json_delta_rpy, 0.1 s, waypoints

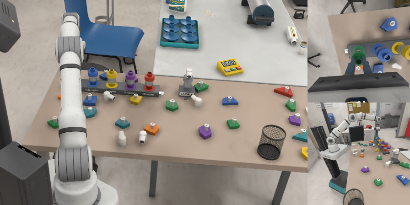R 580 464 122, 0 0 -100, 48 -88 -1, 21. Base. Camera -646 -695 1109, 70 41 -58, 54 -84 5

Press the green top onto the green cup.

{"arm": {"position": {"x": -0.3, "y": 0.3, "z": -11.0}, "rotation": {"roll": -0.2, "pitch": -0.3, "yaw": 0.2}, "grip": 0.08}, "base": {"forward": -0.2, "left": 0.0, "turn_left": 0.0}}
